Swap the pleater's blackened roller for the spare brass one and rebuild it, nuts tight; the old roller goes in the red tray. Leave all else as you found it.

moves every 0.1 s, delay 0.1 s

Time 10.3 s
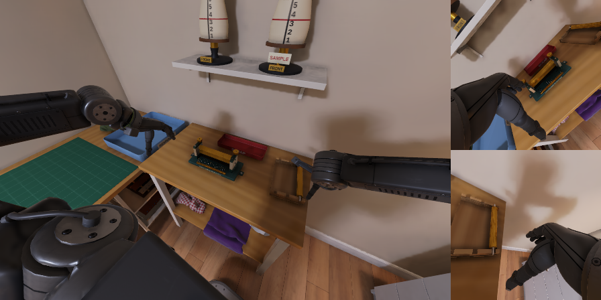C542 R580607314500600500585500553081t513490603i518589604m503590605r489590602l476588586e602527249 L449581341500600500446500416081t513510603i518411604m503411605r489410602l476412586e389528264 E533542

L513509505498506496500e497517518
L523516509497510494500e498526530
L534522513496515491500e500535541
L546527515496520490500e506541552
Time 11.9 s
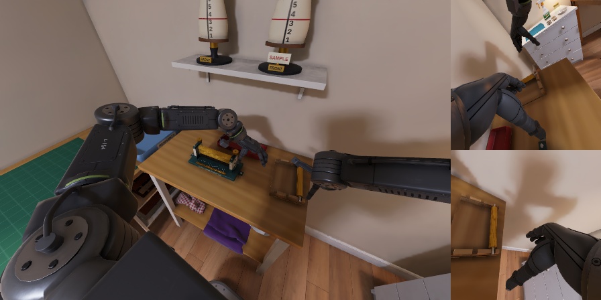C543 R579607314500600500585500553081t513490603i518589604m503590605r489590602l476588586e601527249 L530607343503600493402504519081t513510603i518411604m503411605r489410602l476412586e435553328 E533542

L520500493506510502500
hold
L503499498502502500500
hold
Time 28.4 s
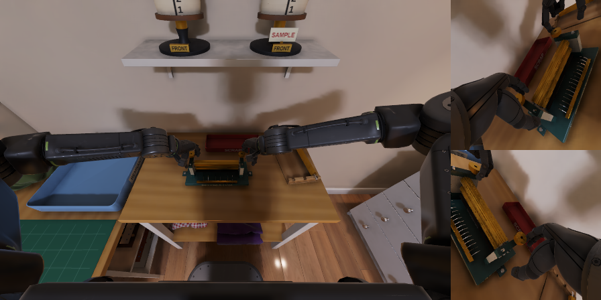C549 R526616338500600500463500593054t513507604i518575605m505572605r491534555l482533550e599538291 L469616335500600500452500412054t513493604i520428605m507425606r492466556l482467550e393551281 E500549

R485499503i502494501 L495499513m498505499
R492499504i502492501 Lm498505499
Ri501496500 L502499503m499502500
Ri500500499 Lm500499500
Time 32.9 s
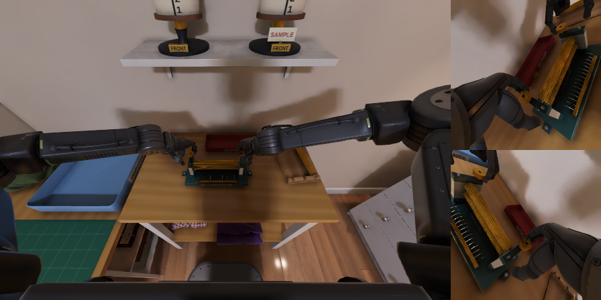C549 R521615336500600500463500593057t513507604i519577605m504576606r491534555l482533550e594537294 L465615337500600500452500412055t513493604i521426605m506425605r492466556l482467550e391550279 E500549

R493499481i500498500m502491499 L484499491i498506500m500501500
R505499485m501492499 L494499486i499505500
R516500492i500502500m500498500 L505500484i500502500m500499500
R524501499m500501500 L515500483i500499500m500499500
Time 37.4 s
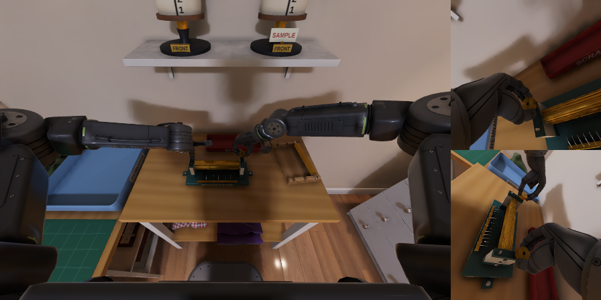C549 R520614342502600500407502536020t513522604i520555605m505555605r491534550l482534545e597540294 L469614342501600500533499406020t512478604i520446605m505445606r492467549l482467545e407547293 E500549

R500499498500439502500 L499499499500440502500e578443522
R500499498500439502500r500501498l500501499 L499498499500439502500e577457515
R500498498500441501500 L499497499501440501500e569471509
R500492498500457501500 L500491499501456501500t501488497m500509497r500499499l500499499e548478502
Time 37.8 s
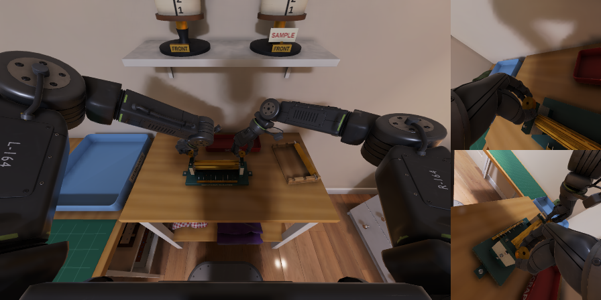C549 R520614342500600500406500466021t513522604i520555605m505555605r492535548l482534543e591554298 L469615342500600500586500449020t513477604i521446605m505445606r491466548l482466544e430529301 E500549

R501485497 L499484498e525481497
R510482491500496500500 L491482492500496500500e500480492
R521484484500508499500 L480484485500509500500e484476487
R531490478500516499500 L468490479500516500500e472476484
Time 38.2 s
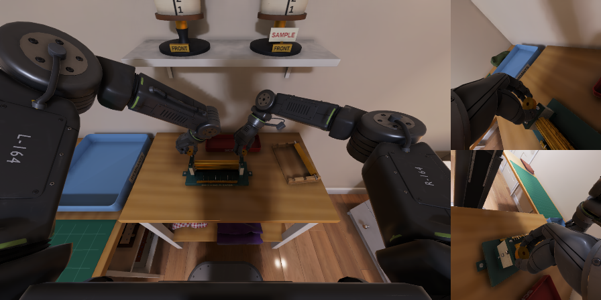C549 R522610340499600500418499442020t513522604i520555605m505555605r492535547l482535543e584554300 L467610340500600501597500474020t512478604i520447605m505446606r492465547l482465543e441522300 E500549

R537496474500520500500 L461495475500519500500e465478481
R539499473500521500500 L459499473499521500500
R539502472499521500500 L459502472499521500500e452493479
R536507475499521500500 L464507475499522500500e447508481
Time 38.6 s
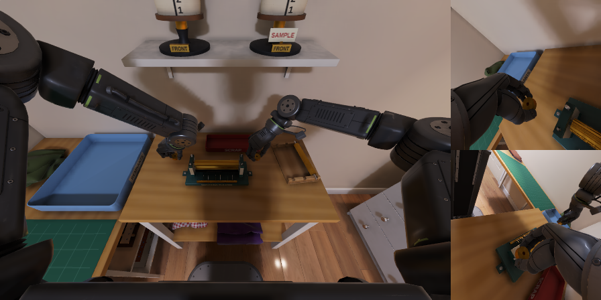C549 R534609332500600501407500463020t513522604i520555605m505555605r492535547l482535543e601551291 L454609333500600501588500453020t512478604i520447605m505446606r492465547l482465543e430513294 E500549

R530512479499522500500 L469513479500522501500e444521483
R523519484500522500500 L476520484500522501500e450533487
R516526488500522500500 L482526488500521500500e457537489
R510532492500521500500 L489533492500521500500e466539493
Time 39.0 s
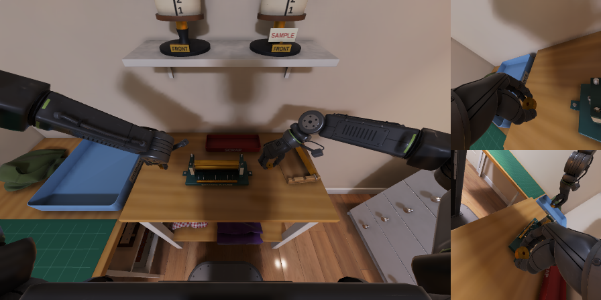C549 R545614326500600500401500488020t513522604i520555605m505555605r492535547l482535543e615551279 L444614326500600500572500431020t512478604i520447605m505446606r492465547l482465543e411518288 E500549

R506538495499521500500 L494538495500521500500e476540497
R503541497500521500500 L497542497500521500500e482540499
R501542498500521500500t500513496m499494498r500501500 L499543498500521500500e485539499
R500539498500518500500 L500540499501519500500e486539497
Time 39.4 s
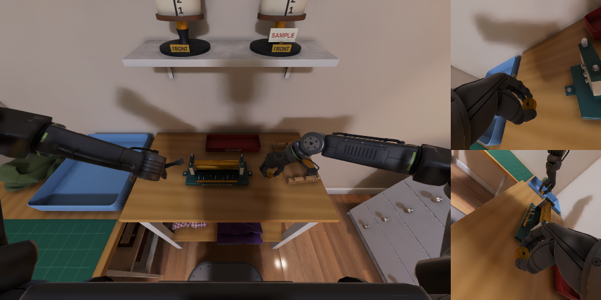C549 R547629324500600500402500517020t513522604i520555605m505555605r492536547l482535543e618556274 L442629325499600500550500413020t512478604i520447605m505446606r492465547l482465543e400535286 E500549

R499534498500515500500 L500535499501515500500e488536496
R499527499501510500500 L500527499501510500500e491530496
R500520499 L500520499e495522498
R500512499 L500512499
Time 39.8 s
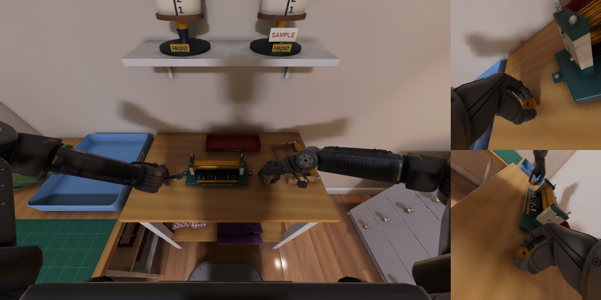C549 R547639324500600500405500531020t512523604i520555605m504555605r492536547l482535543e617558275 L442639324499600500537501407020t512478604i520447605m505446606r492465547l482465543e397544285 E500549

L500506499500500499500
hold
hold
hold
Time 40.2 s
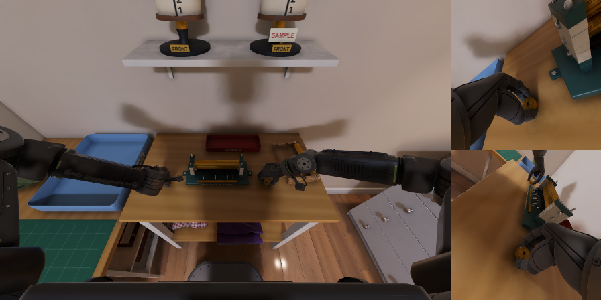C549 R547641324500600500405500531020t512523604i520555605m504555605r492536547l482535543e617560276 L442641325500600500537500407020t512478604i520447605m505446606r492465547l482465543e396548285 E500549

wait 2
R499499500 L499499500
hold
L499500500
hold
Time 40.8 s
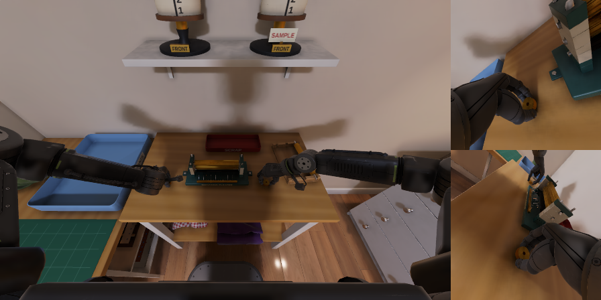C549 R547641324500600500405500531020t512523604i520555605m504555605r492536547l482535543e616560276 L442641325500600500537500407020t512478604i520447605m505446606r492465547l482465543e396548284 E500549

hold
R500498499t500510498i500495499m500495499 L500499499t501489497i499505498m500506497r500499500
R500497499t500504499i500498499m500498499 L500498499t500496499i500502499m500503499e497505497
R500495499t500499500i500501500m500500499 L500495499t500501500i500499500m500499500r500501500e495504495
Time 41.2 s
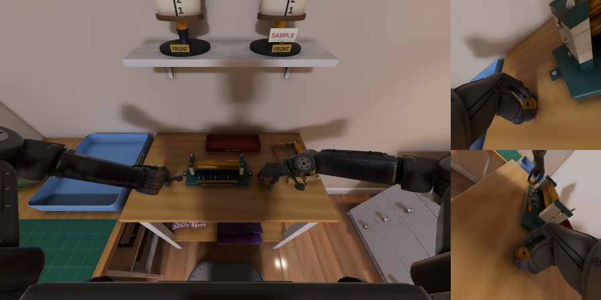C549 R547641324500600500405500531020t512523604i520556605m504555606r492536547l482535543e616560276 L441641325500600500537500407020t512479604i520447605m505446605r492465547l482465543e396548284 E500549

R499493499t500499500m500501500 L500493499t500501500r500501500e494503494
R499486499t500499500i500502500m500502500 L499491499t500501500i500498500m500498500e494504493
R499478499500501500500t500498500i500503500m500502500 L500489499t500502500i500497500m500498500e493503492
R498468500500507500500t500495500i500505500m500506500r500500501l500500501 L500485499t500504500i500494500m500494500r500500501l500500501e492502490
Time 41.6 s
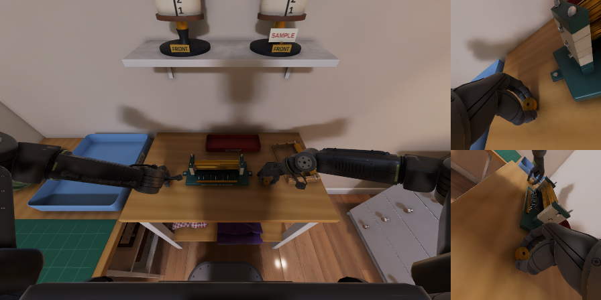C549 R546639324500600500405500531024t512520604i520557605m504557606r492536547l482535543e617559275 L442639325500600500537500407024t512481604i521445605m505444606r492465547l482465543e394549282 E500549

R497463500500513500500t500490500i500510500m500511500r500498503l500499503e507482493 L500481499t500509500i500488500m500489500r500501503l500500502e489501489
R495464501500519500500t500486500i500514500m500515500r500499503e506484493 L501475500500501500500t500514500i499485500m500485500l500501503e490499488
R494469502500522500500t500483500i500517500m501517500r500499505l501499504 L503470500500503500500t500517500i499483500m500484500r500501505l501502503e491495488
R493472502500523500500t500485500i500515500m501515500r500499504 L505466502500504500500t500516500i500484500m500484499r500500504l501502503e494490491
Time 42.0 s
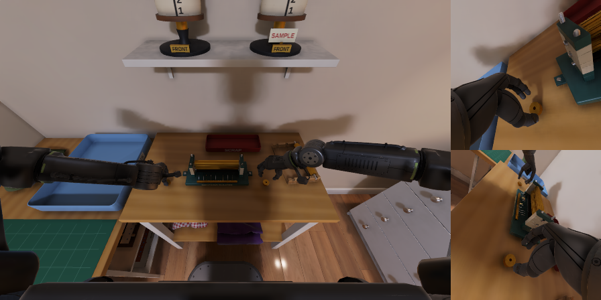C549 R546628325500600500410500543044t512511604i520568605m504568606r492535550l481534545e619553273 L442633325500600500537500407044t512489604i520433605m505433606r492466550l482466545e391549278 E500549

R492474503500524501500r500500503l500500502 L507465503500506500500t501509500i500490500r500500503l500500501e496485493
R492475503500524501500r500500502l500500501 L509464504500507500500r500500502l500500501
R491477503500524500500l500500501 L512465504500507500500l500500501
R489479504500524500500l500500501 L516468506500508500500r500500501
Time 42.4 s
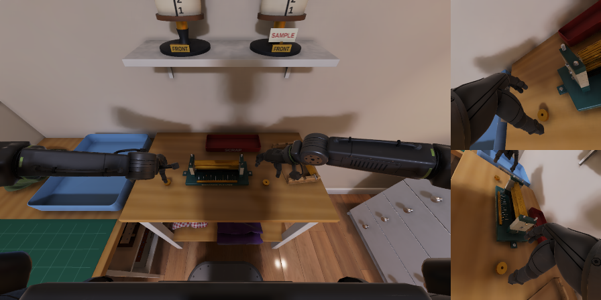C549 R543617326500600500428500569074t512496604i520582605m505582606r492534554l482534548e620550272 L444620326500600500530500405074t513504605i520418606m506417605r492467554l482467548e388543275 E500549

R487483505500524500500r500499501l500500501 L521472508500508500500l500500501
R484486507500524501500 L526480512500508500500l500500502
R483489508500524501500 L530487514500508500500e520489522
R480492509500523500500l501499501 L533493515500507500500e523491525
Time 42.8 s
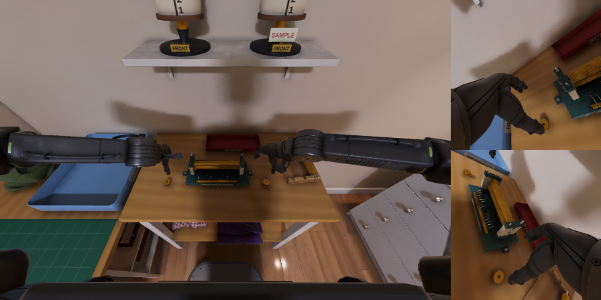C549 R539612328500600500447500585074t512496604i520582605m505583606r492534555l482533549e617550276 L450612329500600500522500402074t513504605i520418606m506417605r492467555l482467549e391540277 E500549

R479495509500523500500 L533497514501507500500e525494525
R477498510500523500500 L531502513501506500500e524497523
R476499510501524500500 L527506511500506500500
R475500510501524500500e462496531 L520512508500504500500
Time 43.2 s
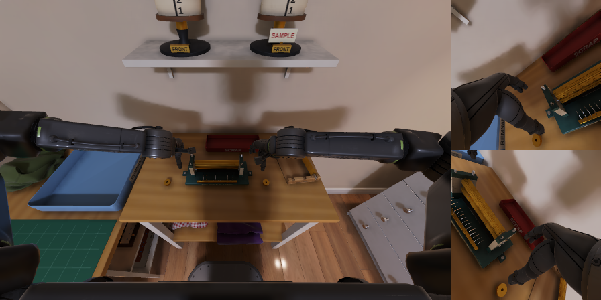C549 R532610331500600499473501596074t512496604i520582605m505583606r492533555l482533550e609551285 L462611334499600500514500401074t513504605i520418606m506417605r492467555l482467550e399538286 E500549

R475503510501523500500e457486531 L513516505
R478510509500521500500e459485527 L506517502
R482519507500517500500e462492522 L502516500500501499500
R489522504500511500500e472496515 L501512499
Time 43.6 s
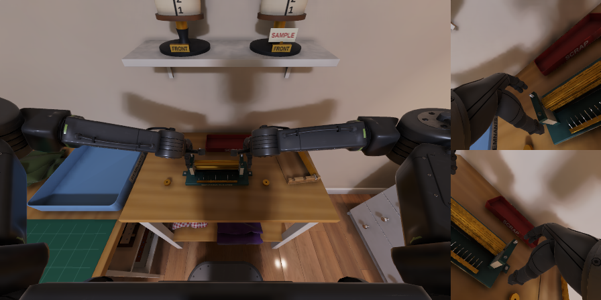C549 R524612335500600500500500600074t512496604i520582605m505583606r492533555l482533550e596548295 L467615337499600500510500401074t513504605i520418606m506417605r492467555l482467550e404540290 E500549

R495521502e479495510 L501509499
R499514500 L501505499501500500500
hold
hold
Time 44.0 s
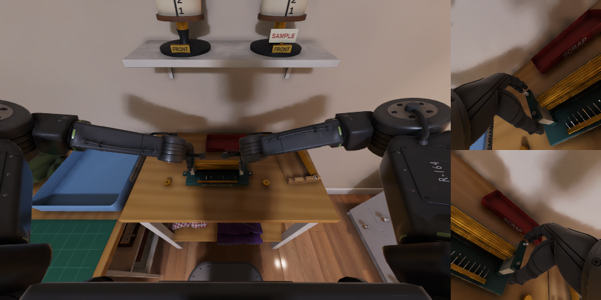C549 R521619337500600500510500599074t512496604i520582605m505583606r492533555l482533550e588546299 L468620337500600500509500400074t513504605i520418606m506417605r492467555l482467550e405542291 E500549

hold
hold
Rt501505500i500495500m500495500 Lt500495500i500505500m500506501
Ri500490500m500490500 Lt500490500i500510500
Rt500505500i500496500m500495500 Lt499496500i500504500m500505500
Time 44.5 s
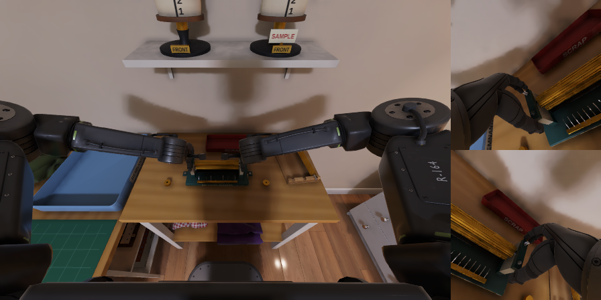C549 R521620337500600500510500600068t512499605i520579605m505580606r492533555l482533550e588546299 L468620337500600500509501400068t513501605i520421606m505420605r492467555l482467550e405542291 E500549

Rt500505500i500496500m500496500 Lt499496500i500504500m500505500
Rt500503500i499500500m500500499 Lt500497500i500503500m500505500
Rt501514500i499493500m500493499r500500499l500500499 Lt500489500i500505500m500505500l501500499
Rt502531496i499484499m500484497r500500498l500500498 Lt502466494i499516499m499515497r500499498l501500498
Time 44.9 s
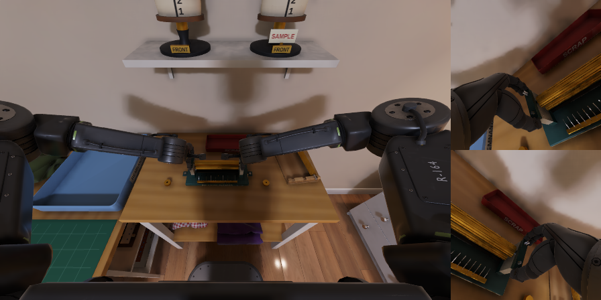C549 R521620337500600500510500600058t513504604i520575605m505574605r492533555l482533550e588546299 L468620337500600501509501400057t513496605i520426606m505426606r492467555l482467550e405542291 E500549

Rt503539491i499478498m499480496r500500497 Lt505449483i498526496m499523494r500500497
R501495500t502530494i499482499m500489498l501500498e498494500 L500495500t504456487i498524497m500516496l501500498
R501487501t502522496i499482498m500498500r500500498l501501498e498482499 L500487502t504463489r500500498l501500498
R501477501t502513498i498485499m500506502r500500498e497475498 L499477502t503473494i498521498m500496502r500500498
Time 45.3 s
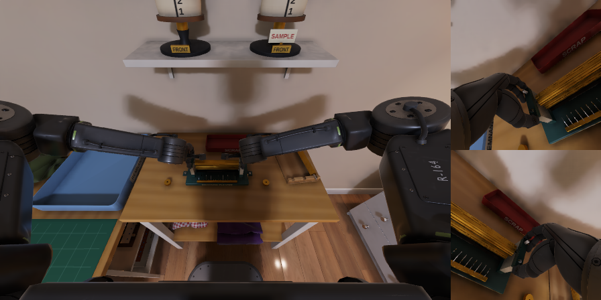C549 R521619337500600500510500600044t512510605i521576606m505556602r492533553l483533548e588546300 L468619337500600500509500400042t512490605i521425605m505447601r492467552l483467548e405542292 E500549

R501468500t502509499i498488499m500507502r500500498l500500498e500473496 L499467501t503482497i498516499m500491503r500500498l500500498
R508469492t502507500i498490500m500507502r500500498l500500498e506472492 L492468494t502488499i498512499m500489503r500500498l500500498
R520477479t502505500i499492500m500505501r500500498e518472485 L480476481t504491500i498510500m500491502r500500498l500500498
R533486467t501504500m500504500r500501498l500501499e531480478 L468485467t503494500i499510500m500494501r500499498
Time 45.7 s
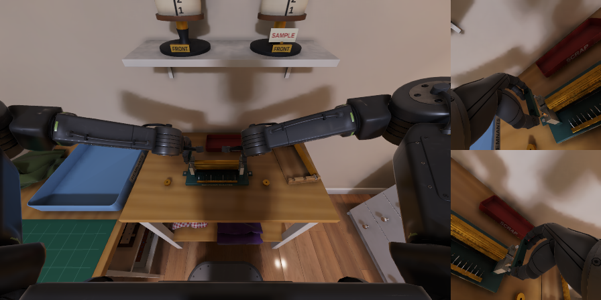C549 R522610335499600500510500600050t513507605i520575605m505564605r492533550l482533545e588537298 L466610336500600501509501400048t512491605i520424605m505437604r492467550l483467545e403537288 E500549

R541493458t501504500i500494500m500503500r500501500e539490473 L460493457t502495500i499509500m500496501l500499499
R541503454t500504500r499501501l500500501e539502473 L460503454t501495500i499507500m500497501l500499500
R536517455t500503500m500502500e533512478 L465517455t500496500r499499501l500499501
R525532460i499495500r500500502l500500502 L475532460i500506500m500498500r499500502l500500502e476529468
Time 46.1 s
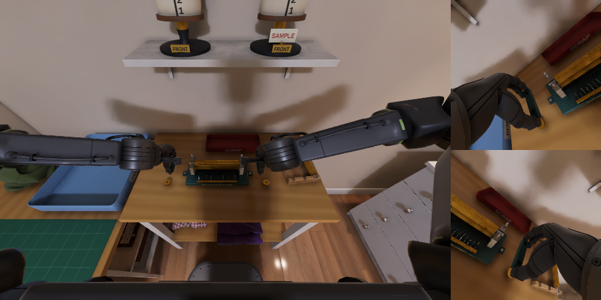C549 R535608322499600501510500600053t513505605i520574605m505568605r492534550l482534545e600532290 L453608322500600501509501400053t513494605i520425605m505432605r492466549l482466544e389538275 E500549

R514545466t501503500r500500502l500500502 L487545466t500496500r500500503e487534484
R506553470r500500502 L495553471l500500502
R502557472i500496500 L499556473r500500502
R500553475r500500501l501499501 L500553476t500493500i499507500m500501500r500500501e501541498
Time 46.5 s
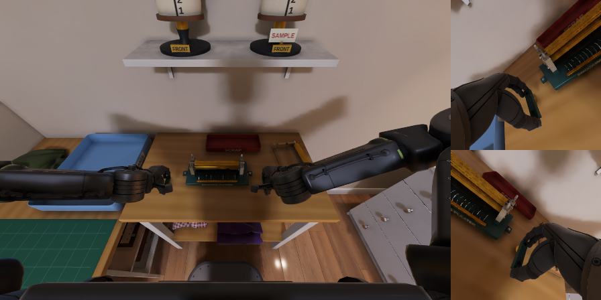C549 R540624310500600500510500600054t513504604i520573605m505569605r492534552l482534547e605542288 L448624311500600501509501400054t513495605i520426605m505430605r492466552l482466547e383548267 E500549

R500545481t500503500r500500501 L500545481t501491500i499508500r500500499l500500499
R500535488 L500535487m500502500
R500525494r500500501l500500501 L500526494i499507500r500499498l500500498
R500516497 L501517497t501493500m500500499
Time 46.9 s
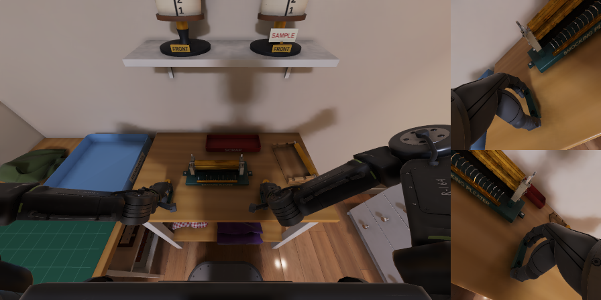C549 R540639305500600500510500600055t513504604i520573605m505569605r492534553l482533548e602555291 L448639305500600501509501400053t513494605i520426605m505432605r492466551l482466546e384560267 E500549

R501508499 Lt501494500i500506500m500499500l501500500
R501503499 Lt501495500m500498500r500500501
Li500505500r500501502l500500501
Ll500500501
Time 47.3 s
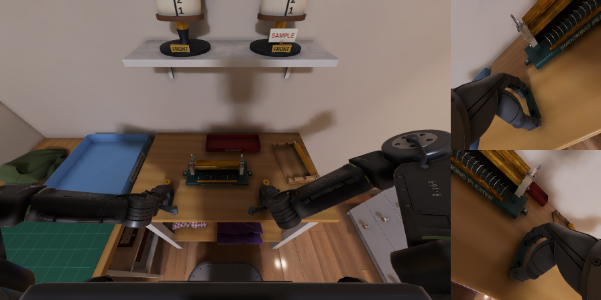C549 R540642304500600500510500600055t513504604i520573605m505569604r492534554l482533549e601559291 L448642305500600500509500400053t512494605i520426605m505431605r492465551l482466546e385562268 E500549

Lt501496500l500500502
Rt500503500i500497500 Lt501497500i499504500l500500501
R500499499t500501500i500499500 L500500499t500499500i500501500l500500499
R500498499t500499500i500501500m500501500 L500499499t500501500i500499500
R500496500t500499500i500502500m500502500 L500496499i500499500m500498500l500500499
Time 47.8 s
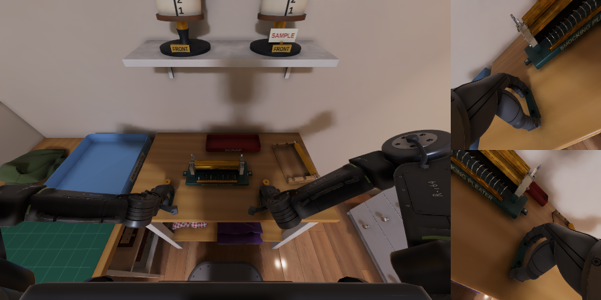C549 R540642304500600500510500600055t513504604i520574605m505569604r492534554l482533549e602559291 L448642305500600500509500400054t512494605i520425605m505431605r492466552l482466547e385562268 E500549

R500493500t500498500i500502500m500503500 L500494499t500502500i500499500m500497500
R500486499t500497500i500503500m500503500 L500493500t500503500i500498500m500497500
R500478499t500494500i500505500m500507500 L500494500t500506500i500495500m500493500l500500501
R495467503t500493500i500507500m500511500r500500501l500500501e501479500 L500494499t500508500i500493500m500489500r500500502
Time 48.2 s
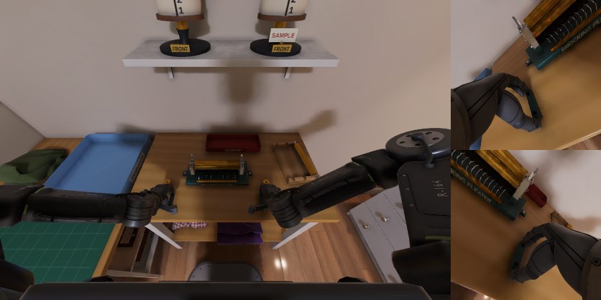C549 R540639304500600500510500600061t513501604i520577605m505572604r492534554l482533549e602557291 L448641305500600500509500400059t512497605i520423605m505428605r492466552l482466546e384562267 E500549

R488459508t500496500m500509501e496471504 L500493499i500496500l500500501e499498498
R478456515500498500500e485467511 L500492499m500495500l500500501e499497499
R469457521r500500501e471457517 L500491499r500500502l500500501e499496499
R462459526500497500500i499500500e458448519 L500489499l501501503
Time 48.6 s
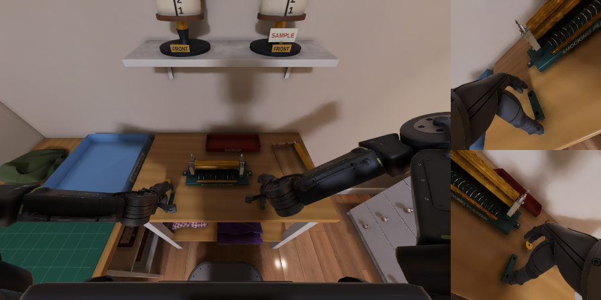C549 R535626308499600500509500600075t513496604i521583605m505582605r492534555l482533550e601549292 L448638305500600500509500400074t512504605i521417605m505418605r492466554l482466548e384561267 E500549

R458463529500497500500e455452517 L500488499
R455470531500497499500e456467515 L500488499
R452478532500497500500e458483514 L500488499
R451487534501497500500e457494514 L501489499
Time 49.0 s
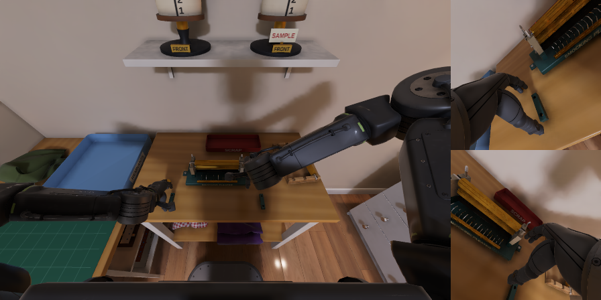C549 R521614318501600500506500600075t513496604i520583605m505583605r492534556l482533550e587533298 L448635305500600501509501400074t512504605i520417605m505418605r492466555l482467550e383559266 E500549

R450494535501497501500e457502514 L501490499i499500500
R451498534501497500500 L501491500
R455499531 L501493500
R464500525501498501500 L501495499
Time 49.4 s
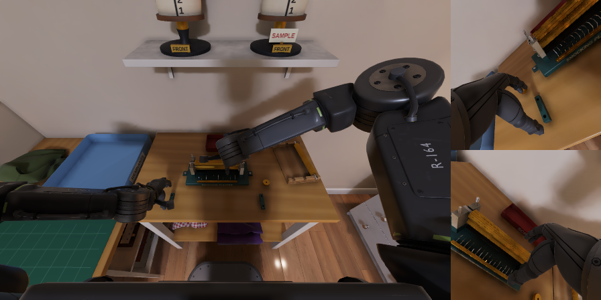C549 R503612331501600500502500600075t513496604i520583605m505583605r492534556l482533550e572532303 L448631305500600501509501400074t512504605i520417605m505418605r492466555l482467550e382558265 E500549

R475500517 L501496498
R487500510501499501500
L501498499
hold
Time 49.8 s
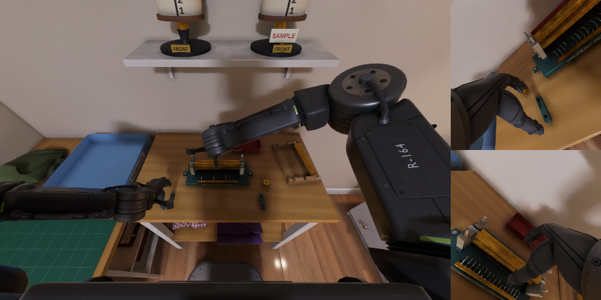C549 R495612337500600500501500600075t513496604i520583605m505583605r492534556l482533550e563535305 L448630305500600500509500400074t512504605i520417605m505418605r492466555l482467550e382557264 E500549

hold
R501500499
hold
L501499499
hold
R502500499 L502498498
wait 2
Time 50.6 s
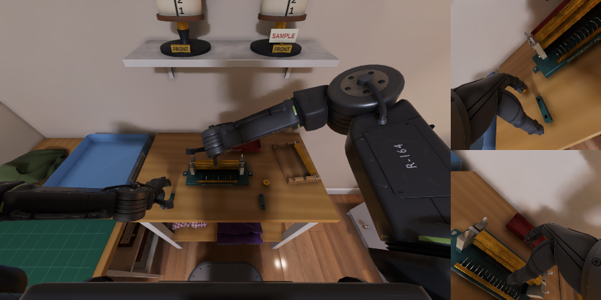C549 R494612337500600500501500600075t513496604i520583605m505583605r492534556l482533550e563535305 L448630305500600500509500400074t512504605i520417605m505418605r492466555l482467550e382557264 E500549

R502499499
hold
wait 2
R501503499t500506500i500493500m500495500
R501506499t500512500i500488500m500489500
